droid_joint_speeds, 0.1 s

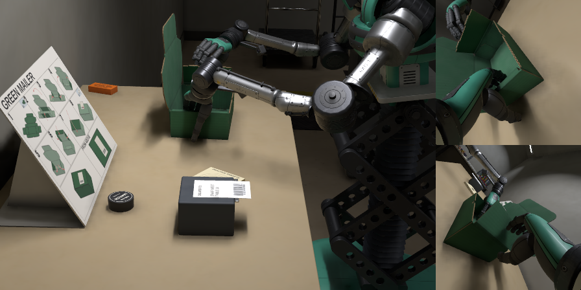R joints 17 30 -7 102 96 -57 -81, 529 -129 888, 48 50 -72, 11 78 61, 59, tips 15 10 124, 21 83 125, 4 84 125, -13 85 121, -28 87 109. L joints 46 35 -41 87 75 -69 -69, 544 118 799, 25 0 -97, 3 100 1, 85, tips 15 3 124, 21 -97 125, 4 -97 125, -13 -97 122, -28 -98 106. Torso joints 231. Base. Camera 452 1759 1446, 2 -92 -39, -100 -3 2

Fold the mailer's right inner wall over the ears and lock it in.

[0.12, -0.06, -0.32, 0.03, -0.47, 0.21, -0.16, 0.37, 0.000, 0.000, 0.000, 0.004, 0.010, 0.000, 0.000, 0.000, 0.000, 0.000, 0.000, 0.000, 0.000, 0.000, 0.000, 0.00, 0.00, 0.00, 0.00, 0.00, 0.00, 0.00, 0.13, 0.000, 0.000, 0.000, 0.000, 0.000, 0.000, 0.000, 0.000, 0.000, 0.000, 0.000, 0.000, 0.000, 0.000, 0.000, 0.000, 0.000, 0.000, 0.00]
